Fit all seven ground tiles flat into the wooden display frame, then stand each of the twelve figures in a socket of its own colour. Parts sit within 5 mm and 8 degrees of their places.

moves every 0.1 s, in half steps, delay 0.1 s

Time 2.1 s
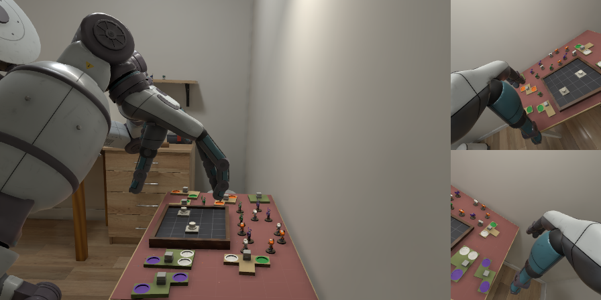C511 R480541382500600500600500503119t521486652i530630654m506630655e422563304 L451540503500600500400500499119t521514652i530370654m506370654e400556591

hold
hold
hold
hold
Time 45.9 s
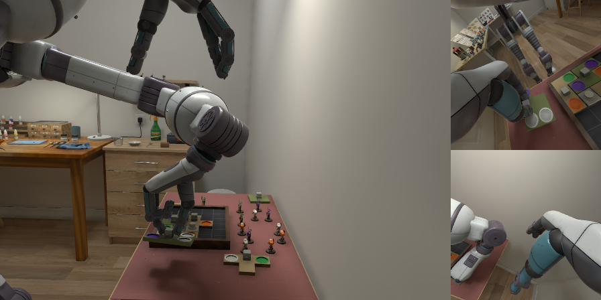C511 R481490382500600500600500503119t521486652i530630654m506630655e416514308 L470575414501600500600499497004t521461653i524426655m509446587e446507505

hold
hold
hold
L503494512500482500500
L509490529502462500500
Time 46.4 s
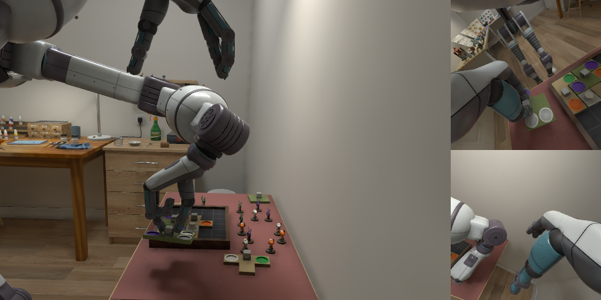C511 R481490382500600500600500503119t521486652i530630654m506630655e416514308 L470575414501600500600499498004t521461653i524426655m509446587e446508507

L514488546504444500500e486500577
L515488550504436500500e481500591
L515488552502432500500e476500596
L513490552502432500500e472504598
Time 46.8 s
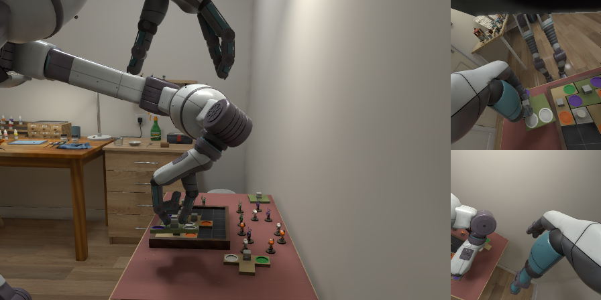C511 R481490382500600500600500503119t521486652i530630654m506630655e416514308 L473573423500600503593499537004t521461653i524426655m509446587e442508523

L515490552504432500500e468500597
L515492552504430502500e464500595
L517494552502430502500e461498593
L517494552502430502500e457496590
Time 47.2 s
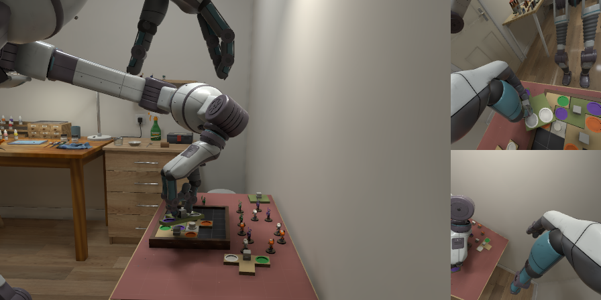C511 R481490382500600500600500503119t521486652i530630654m506630655e416514308 L476571433497600506564497576004t521461653i524426655m509446587e435507542

L515496554502432502500e453494588
L515496554500432502500e451492586
L515498554500432502500e450490581
L515500552502430504500e450488577
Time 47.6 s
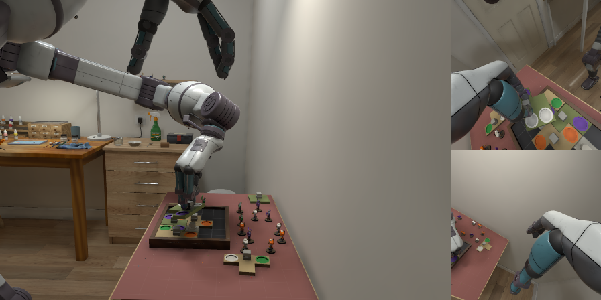C511 R481490382500600500600500503119t521486652i530630654m506630655e416514308 L479570444493600505521497598004t521461653i524426655m509446587e425506559

L517498552502430504500e451484571
L517500554500432502500e451484567
L515500554500432502500e449482563
L513502554500432502500e452484557
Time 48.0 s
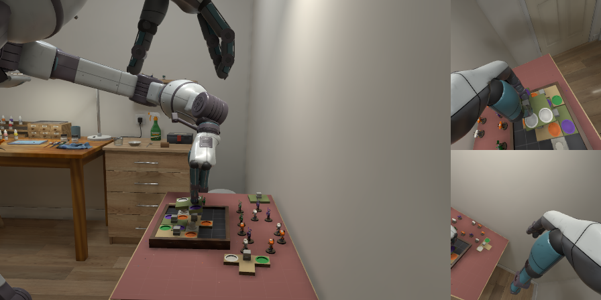C511 R481490382500600500600500503119t521486652i530630654m506630655e416514308 L482570455488599501473496596004t521461653i524426655m509446587e416502572

L515500554500430502500e453486552
L515504554498430502500e455492546
L515502554498432502500e458494540
L513506554500432502500e460500534
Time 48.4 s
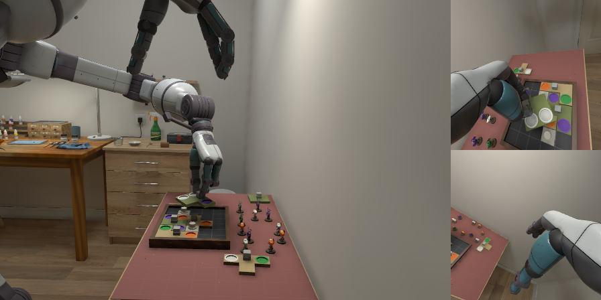C511 R481490382500600500600500503119t521486652i530630654m506630655e416514308 L485571465486599494431495572004t521461653i524426655m509446587e407500581

L513504554500432502500e463506528
L513504554498432502500e468510523
L513506554498430502500e470512519
L513508552498432500500e477514512
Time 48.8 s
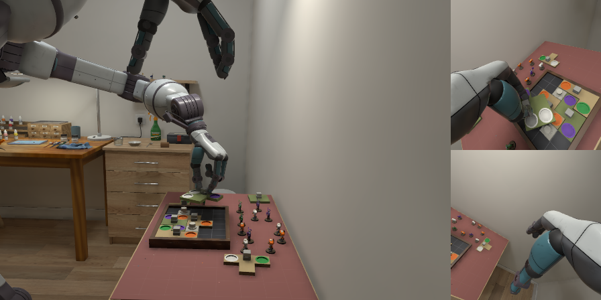C511 R481490382500600500600500503119t521486652i530630654m506630655e416514308 L487572476488598485405494532004t521461653i524426655m509446587e399502586

L512516543500444500500
L507532531500460500500
L504546517502478500500
L501550506
